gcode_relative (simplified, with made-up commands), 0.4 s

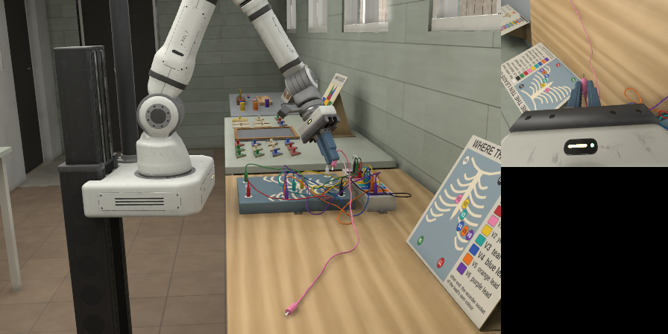R 505 -84 1003, 32 -53 -79, -50 61 -61, 10. Base. Camera 410 -1461 1312, -8 97 -23, 100 7 -3

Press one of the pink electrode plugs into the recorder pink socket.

G91 G1 X31.2 Y106.4 Z2.5 A13.0 B-10.2 C-2.8 S0.0
